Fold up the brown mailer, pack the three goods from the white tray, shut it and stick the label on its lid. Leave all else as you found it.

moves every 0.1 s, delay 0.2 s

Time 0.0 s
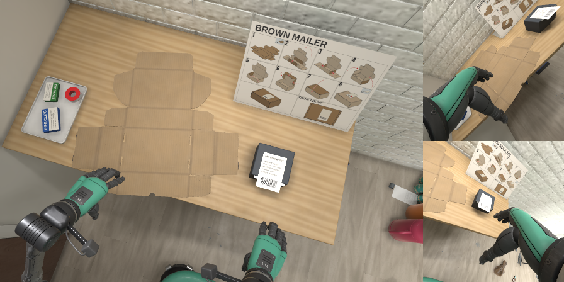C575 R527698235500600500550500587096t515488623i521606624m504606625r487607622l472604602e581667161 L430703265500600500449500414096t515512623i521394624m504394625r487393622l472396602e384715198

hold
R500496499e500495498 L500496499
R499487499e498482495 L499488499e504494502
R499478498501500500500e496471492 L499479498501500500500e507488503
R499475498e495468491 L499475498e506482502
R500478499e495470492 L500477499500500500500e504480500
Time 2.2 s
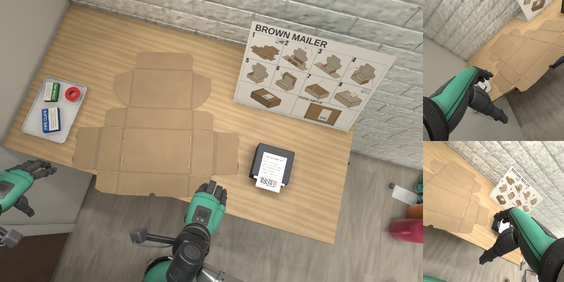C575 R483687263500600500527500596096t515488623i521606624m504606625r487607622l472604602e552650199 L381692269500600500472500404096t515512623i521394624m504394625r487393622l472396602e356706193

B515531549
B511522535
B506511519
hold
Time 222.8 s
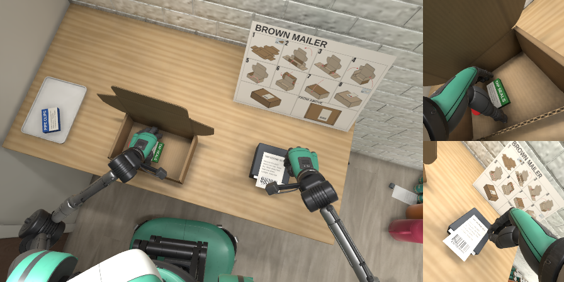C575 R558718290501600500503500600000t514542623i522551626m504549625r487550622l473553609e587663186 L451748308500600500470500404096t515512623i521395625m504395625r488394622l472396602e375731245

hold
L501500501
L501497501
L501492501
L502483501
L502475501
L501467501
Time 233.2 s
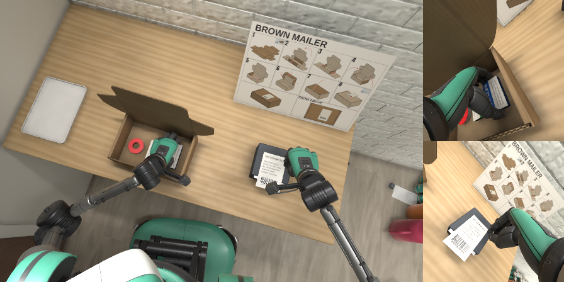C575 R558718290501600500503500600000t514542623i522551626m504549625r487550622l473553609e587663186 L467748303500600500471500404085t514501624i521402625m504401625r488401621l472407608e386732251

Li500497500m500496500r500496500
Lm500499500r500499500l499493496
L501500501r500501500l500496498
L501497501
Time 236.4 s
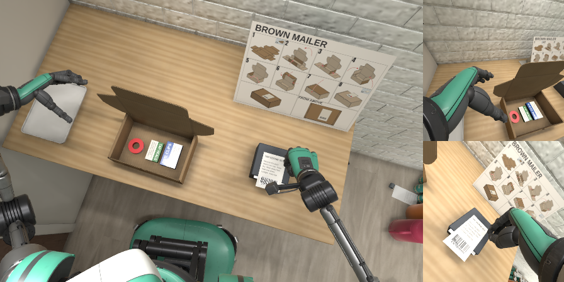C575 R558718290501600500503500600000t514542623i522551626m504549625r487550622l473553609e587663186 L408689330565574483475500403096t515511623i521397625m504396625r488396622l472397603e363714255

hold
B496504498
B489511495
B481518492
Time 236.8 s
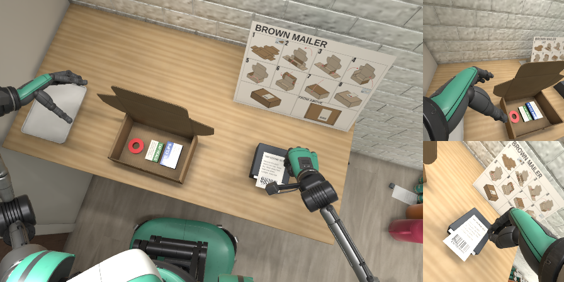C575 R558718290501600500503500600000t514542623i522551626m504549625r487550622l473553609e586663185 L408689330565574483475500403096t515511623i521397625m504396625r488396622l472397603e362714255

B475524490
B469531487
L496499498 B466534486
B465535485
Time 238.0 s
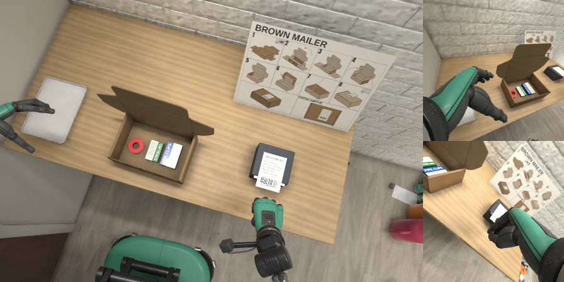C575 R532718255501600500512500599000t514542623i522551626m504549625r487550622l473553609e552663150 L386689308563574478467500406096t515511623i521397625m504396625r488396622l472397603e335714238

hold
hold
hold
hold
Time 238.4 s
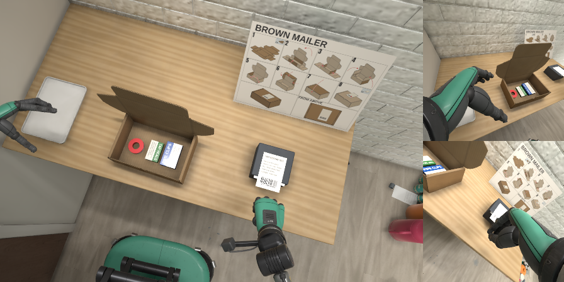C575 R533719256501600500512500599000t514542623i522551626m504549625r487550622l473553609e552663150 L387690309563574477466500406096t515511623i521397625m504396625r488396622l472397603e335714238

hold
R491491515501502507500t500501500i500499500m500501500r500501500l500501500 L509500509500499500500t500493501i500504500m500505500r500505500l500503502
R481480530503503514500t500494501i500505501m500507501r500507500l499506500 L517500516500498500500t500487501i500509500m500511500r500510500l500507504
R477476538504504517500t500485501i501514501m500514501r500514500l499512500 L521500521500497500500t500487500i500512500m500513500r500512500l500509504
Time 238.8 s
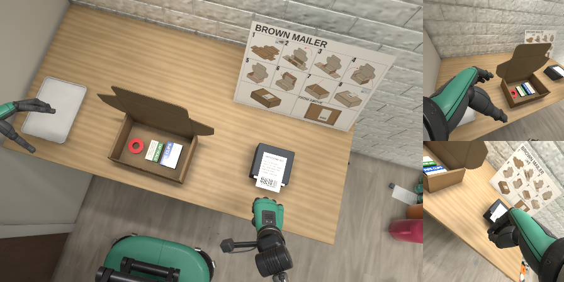C575 R533719256500600500512500599000t514542623i522552626m504549625r487550622l473553609e553665152 L387690309563574478467500406096t515510624i521397625m504396625r488396622l472397603e336714239

R478477538503504517500t500482501i500517500m500517500r500517500l500515500 L521500521500497500500t500489500i500511500m500512500r500512500l500510504
R477478538503504517500m500513499l500512500 L521500521500497500500t500489500i500512500m500512500r500512500l500511502
R476477537504504517500t500494500i499506499l501508500 L521500520500497500500t500486500i500512500m500512500r500512500l500511500
R476477536504505517500t501499500 L520500520501497500500t500488500i500512500m500512500r500512500l500509499
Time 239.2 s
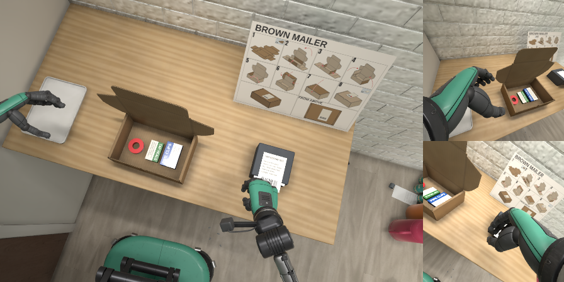C575 R522709272475597505518499598023t514527624i522566626m504565626r487566622l472567610e555680168 L396689318564574479470499405068t515494624i521412625m504412625r488411622l473411609e341711245

R476477537504505517500 L520500520501497500500t500490500i500512500m500512500r500512500l500510500
R476478537504504517500 L520501520t500501500i500501500m499500500r500506500l499505500
R477479537504504517500 L519502521500498500500t500496499i500503499m500501500r500505500l500505500
R480484538504504515500e487510534 L517505521t500499500i500503500m500503500r500502500l500501500
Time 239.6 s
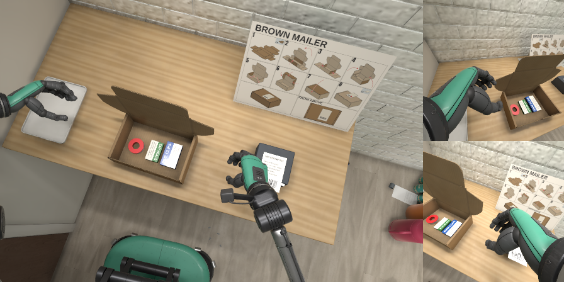C575 R511699288453587512524500597030t515524624i521569626m504569625r487569622l473572610e552689184 L405689327564574482473500404038t515480625i521427626m504427625r488426622l473424609e348708250

R483490540504503512500e486508532 L516508522t500496500i500505500r500502500l500502500
R489500543502502507500 L516510522t500499500i500500501m500501500r500501500
R494509543501501503500 L515510521t500494499i500502500m500501500
R498510528 L509506513t500498500i500501500m500502500
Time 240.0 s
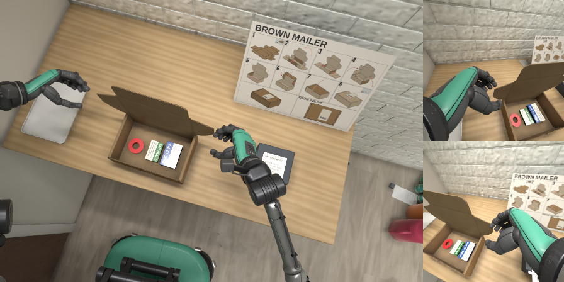C575 R503693305437575518528500596030t515524624i521569626m504569625r487569622l473572610e545693199 L412692336565574482474499403034t515478624i521430625m504429625r488429622l472427609e354705255

R500505510 L503502504t500497500i500504499m500501500
L500498499501499500500t501492499i500505499m500503500
Lt500501500i500499500m500501500
Lt500503500
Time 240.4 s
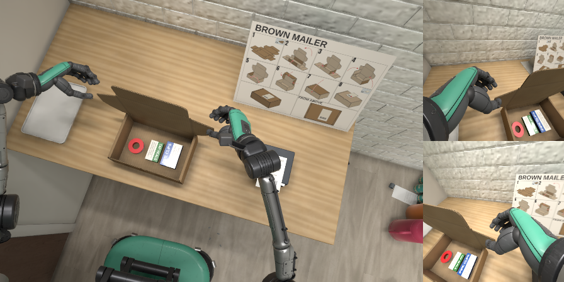C575 R502696315436574518528501596030t515524624i521569626m504569625r487569622l473572610e542694205 L416694341565574483475500403029t515475624i521432625m504430625r488430622l472428609e357704256

Lt499504501
R501500502 L498500500i500499500
hold
hold
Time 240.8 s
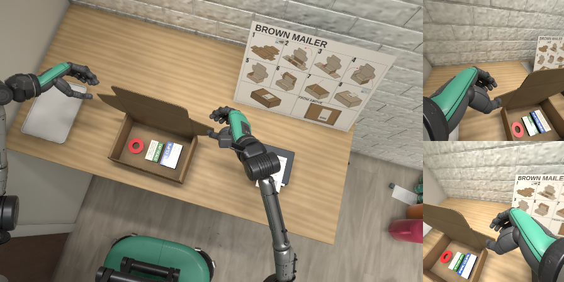C575 R502696315436574519529500596030t515524624i521569626m504569625r487569622l473572610e542694205 L416694341565574483475500403030t515476624i521431625m504431625r488430622l472428609e357704256

hold
hold
hold
R494509502 L507509498
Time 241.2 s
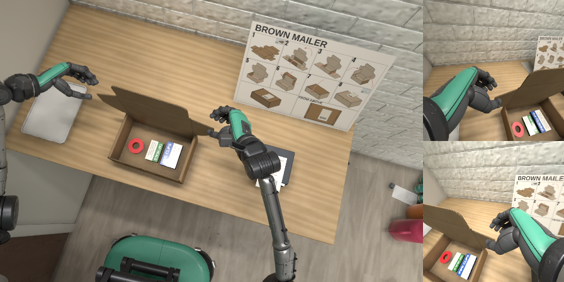C575 R502696315436574519529500596030t515524624i521569626m504569625r487569622l473572610e542694205 L415694340565574483475500403030t515475625i521430625m504431625r488430622l472428609e357704256

R487518505 L514518495
R483522506 L518523494
R484520505 L517520495
R490512503 L511513497
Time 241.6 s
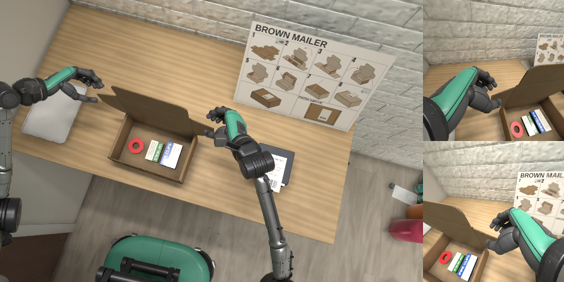C575 R498702317436575519529500596030t515524624i521569626m504569625r487569622l473572610e540697206 L420700339565574483475500403030t515475625i521430625m504431625r488430622l472428609e358708254

hold
L500500499
hold
R500500500
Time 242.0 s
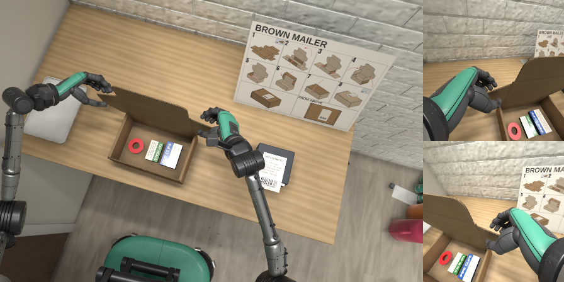C575 R495705317436575519529500596030t515524624i521569626m504569625r487569622l473572610e539698207 L423703338565574483475500403030t515475625i521430625m504431625r488430622l472428609e359710253

hold
hold
R499499499 L500499499
hold
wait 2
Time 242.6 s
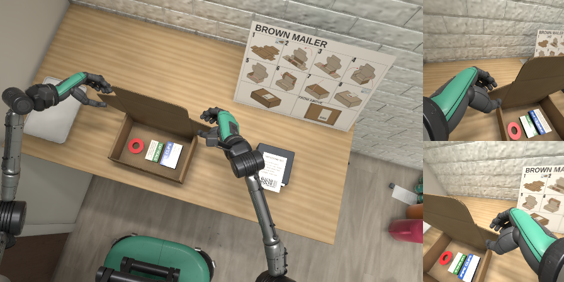C575 R495705317436575519529500596030t515524624i521569626m504569625r487569622l473572610e539698207 L423703338565574483475500403030t515475625i521430625m504431625r488430622l472428609e358710253

Rt500506500i500494500m500496500r500494500l500495500 Lt500494500i500504500m500505500r500505500l500505500
hold
Rt500505500i500493500m500496501r500494500l500495500 Lt500494500i500504500m500505500r500505500l500505500
Rt500504500i500493499m500496500r500494500l500495500 Lt500495500i500505500m500505500r500505500l500505500
Rt500504500i500493500m500495500r500494500l500494500 L500499500t500495500m500505500r500505500l500505500
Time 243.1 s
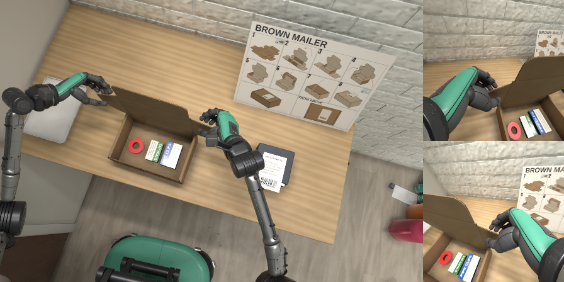C575 R495705317436575519529500596020t515530624i521563626m504566625r487564622l473567610e539698207 L423703338565574483475500403020t515470625i521434625m504436625r488435622l472433609e358710253

Rt500504500i500494500m500494500r500494500l500494500 Lt500495500i500505500m500505500r500505500l500505500
Rt500504500i500495500m500495500r500494500l500494500 Lt500495500i500505500m500505500r500505500l500505500
Rt500504500i500494500m500495500r500494500l500494500 Lt500495500i500505500m500505500r500505500l500505500
Rt500505500i500495500m500495500r500495499l500494500 Lt500495500i500505500m500505500r500505500l500505500
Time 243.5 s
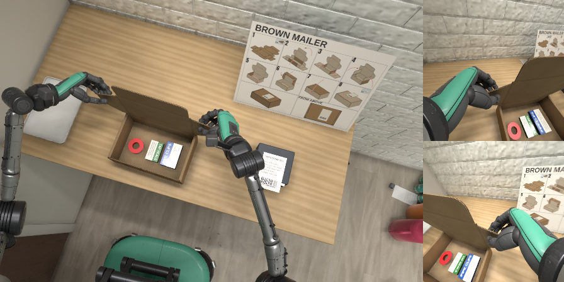C575 R495705317436575519529500596008t515534624i521555626m504559625r487556622l473560610e539698207 L423703338565574483475500403008t515464625i521440625m504442625r488441622l472439609e358710253

Rt500505500m500495500l500495499 Lt500495500i500505500m500500499r500505500l500505500
R500500499500502500500t499500500m500495500 L500500499500499500500t500498500i500505500m500499500r500505500l500504500
R499500498500505500500t500508497i499493498m500499499l500495500 L500500498500497500500t500494498i500502499m500502499r500501499l501505500
R497500495500510500500t501516494i499489496m500498498r501498499 L500500496500492500500t501486495i500505498m500505499r500503499
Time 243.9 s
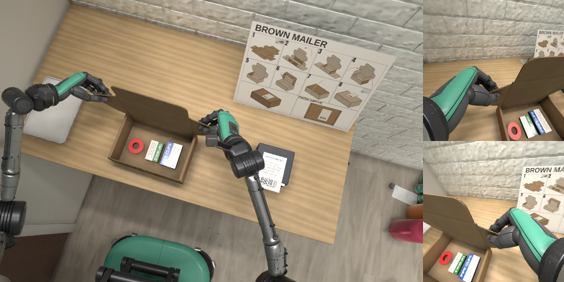C575 R495705317436574520530500595001t515537625i521552626m504553626r487552622l473553609e539698206 L423703338565574484476500403001t515461625i521445626m504444625r487446622l472446609e358710253

R496500492500517500500t502523490i498487494m500497497r501497499 L499500492500485500500t502478491i499508496m500507498r500504498
R493500489500522500500l501498499 L500500489500480501500t503477490i499510495m500506497
R491500488500525500500t502521491i499486494m501496498 L501500487500477501500m501507497r501505498
R489500489500526500500t503520492 L504500486500476500500
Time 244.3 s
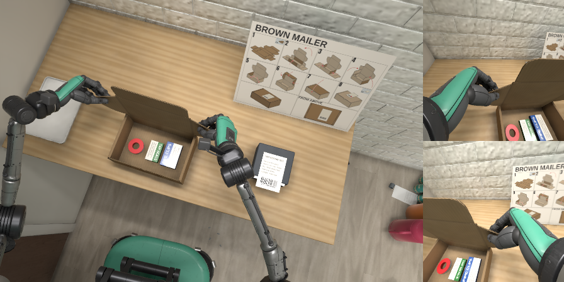C575 R494705315442575533550500586000t515539624i519551626m504553624r488552622l472550610e541699203 L423703336566575497495500400000t515459625i521446625m504446625r487446622l473449609e356715249

R486500491500526501500e490504512 L507500485500475500500i499510496
R481500493500526501500 L511500484499475500500t503479491i499511496
R478499495500525500500 L515500484500475500500
R475500497502522500500 L519501484502478499500i500514494
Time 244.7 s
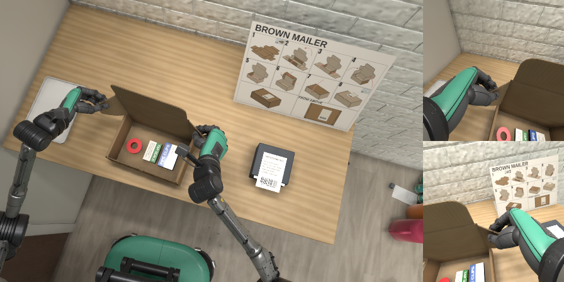C575 R490705311459575553579500561000t515539624i523551626m505552624r488552622l472549609e538701207 L424703331563575521531500405000t515458624i520444625m504446625r488449621l473449609e356720245

R473501498505518500500 L522503484504482498500t501480492i500514495m500505498
R474504494508512499500 L519506481507489497500
R477508487511505497500i496482493m500498500e493510501 L513510478510496496500t498479491
R481512482511500497500t500520492m500498499e502510492 L508514475510501496500
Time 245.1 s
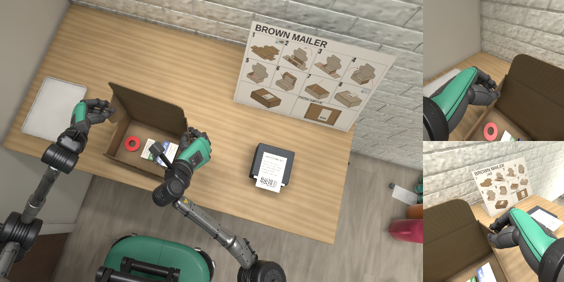C575 R483706310477571567593496536000t518540624i524556627m505551624r488549621l473548609e529705215 L428703326555571544558506419000t520456624i520438627m504445626r488450620l473449609e362725242

R484515480509498498500 L504517475508503497500
R486519480508497498500 L503520476507504497500
R488522481508497498500 L502522478507505497500e476512470
R490525482508497498500 L501524480508505497500
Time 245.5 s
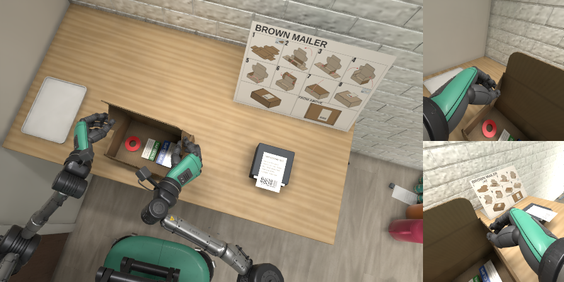C575 R480709302483560578594486532000t519542624i524558628m505553625r488549621l473548609e531709210 L426708317557560556561515422000t521455624i520435628m504444627r488450620l473449609e356733231

R492528483508497497500 L500527482508505497500
R493533484507497497500 L500532483508504498500
R494537485507497497500e504511483 L500537485508504498500
R495536489506497497500e503508485 L500536488507503498500
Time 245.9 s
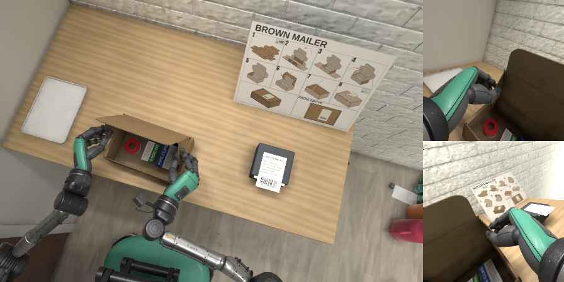C575 R478715295485547587593476529000t525545623i525561628m505555625r488549621l473548609e533713203 L424713310560548564561525425000t527449621i521434628m504443627r488450620l473449609e347736218

R496531493504497497500e502506488 L500532491505502498500
R498523500502494498500 L502523493502499499500
R502518508499491499500 L504516494500495499500t492489494m500506497
R505514515497489500500 L506503497500491499500t497493496i499515494m500501499l499498500
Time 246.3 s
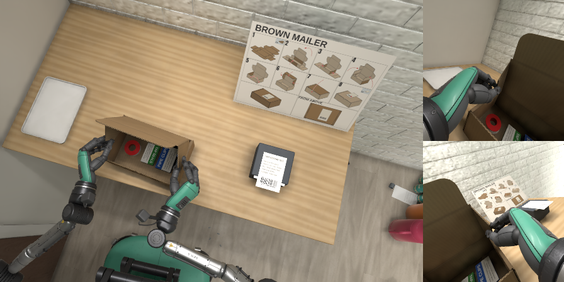C575 R478723292484537591591470528000t526545622i525562628m505554625r488549621l473548609e534715198 L424724306561540568562530427000t520446620i521441627m504451624r488450620l473449609e344739206

R508514522496487500500 L508503499499489500500t498492496i499516494
R509515525496487499500 L508503501499488501500t498491496e527509501
R511515525496487499500 L508502500500488501500t498490495
R511514524496487500500 L508501499500488500500
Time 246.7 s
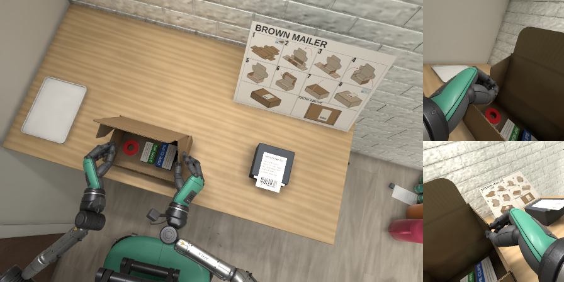C575 R480723298470537588585469542000t526544623i525560628m505553624r488549621l473548609e539710194 L425724304551539577572530437000t519447621i521440627m504452623r488450620l473447609e354743205

R511514523496487500500 L508501499500488500500
R509512519497490499500e506489499 L507501500500491500500t498498499i500513496m500498501r500499501
R506512511497494499500 L504501501t497507502i500507498m500496502r500498501
R503512506 Lt497508502
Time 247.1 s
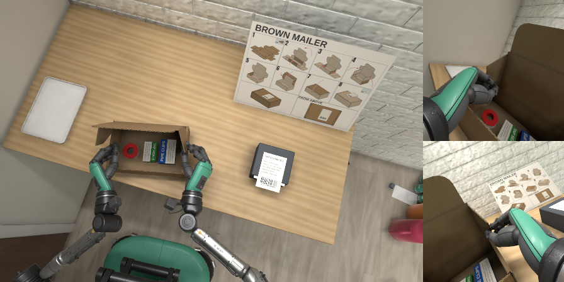C575 R483723306456537582577469556000t526544623i525558628m505552624r488549621l473548609e543705193 L428724303537539584581530450000t519447620i521440627m504452623r488450621l473447609e365745205

Lt497506501
Li500504499
hold
hold
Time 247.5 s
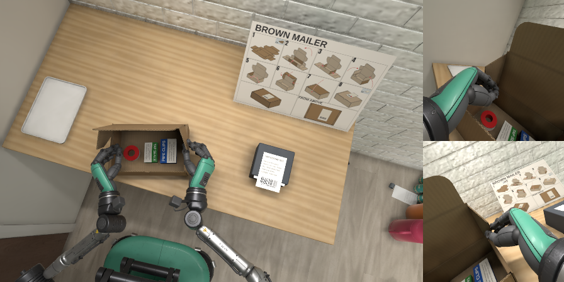C575 R484723306454537581576469557000t526544623i525558628m505552624r488549621l473548609e543704193 L428724303537539584581530450000t516455622i521444626m504448624r488448621l473447609e366745205

L501503504i500503499
L501503505
Lt499499500
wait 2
R501510503t496508497i497489497m500498499 L501500497t499501501i499501500m500498501r499498500l498498501
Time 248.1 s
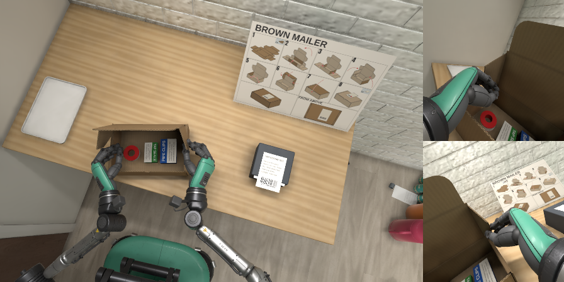C575 R484723306454537581576469557000t526544623i525558628m505552624r488549621l473548609e543704193 L428724304537539584581530450000t516455622i522444626m504448625r488448621l474448609e366745205

R501507503t500499500i500501500m500499500 L501497490t499511502i500493500m499490501r499490501l497493501
R501504502m500501500r500501500l500501500 L500496485t499521502i500485500m500485500r500482501l498484501
R500500501t499499500i500502500m500503500r500502500l500502500 L499497482t500523501i500483500m500482500r500481500l500483500
R500496499t499499500i500503500m500504500r500503500l500503500 L494497481m500487500l501486499e490501490
R500496498t499498500i501505500m500504500r500504500l500504500 L489496482i500495499r500494499l501492499e486500491
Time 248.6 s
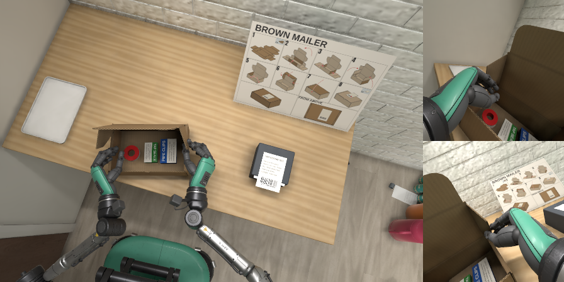C575 R484724307454539580576470558000t527541623i525558628m505552624r488549621l473549609e544704193 L428723299537539584581530450020t515470625i521434626m504436625r487435622l471436610e365745201

R500496498t495490500i500512498m500509501r500512501l499513501 L486494487499501501500l500495499e485498492
R501496498t492484501i499518497m500514501r500511500l499517501 L484492492497502501500m500499500r500499500e486497494
R502497497t492481501i497521493m500516501r500514501l499520500 L483488500493504501500e488497501
R502497494t494488501i497510498r500511500l500512500 L483486507489507501500l500499500
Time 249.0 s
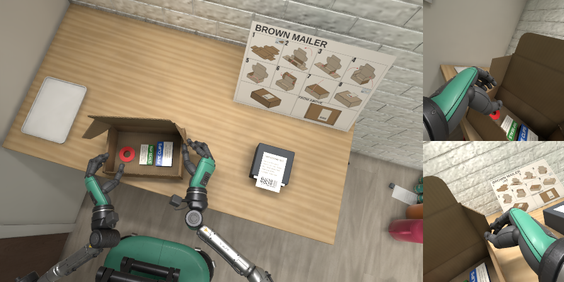C575 R484722306454540580576470558012t524535623i524565628m505560624r488558621l472559609e544703192 L423721292538541583581530449040t515481624i521426625m504426625r487426621l473424609e359745198

R502495488t496494500i498500501r499511501l501509500 L484483512487509502500
R503494483499500500500i499495502m499502500l501504500 L485483513486509502500
R504491485494498498500t499499500 L487485511488507502500
R505488490488495497500i500497500r500501500 L490489508491506502500
